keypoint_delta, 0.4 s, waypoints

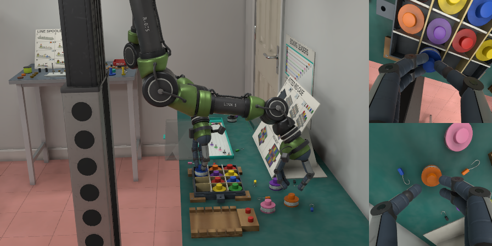R 313 653 1342, 0 100 0, -88 0 48, 28, tips 0 -23 145, 12 22 147, -12 22 146. L 42 654 1510, -1 100 1, 28 2 -96, 9, tips 0 14 145, 12 -12 146, -12 -14 146. Base. Camera 721, -1 32 95, 100 3 0

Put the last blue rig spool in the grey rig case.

R500500500t500500500i500500500m500500500 L499521500498500509504501491t500501500i500501500m500501500 B500500500
